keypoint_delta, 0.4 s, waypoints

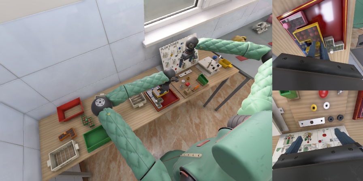R 378 801 831, 0 100 0, -84 0 -54, 110. L 151 870 588, -14 99 1, -6 0 -100, 15. Base. Camera 958, -6 82 57, 100 8 0

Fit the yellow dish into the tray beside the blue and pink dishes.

L501505501501501514499501485 B500500500
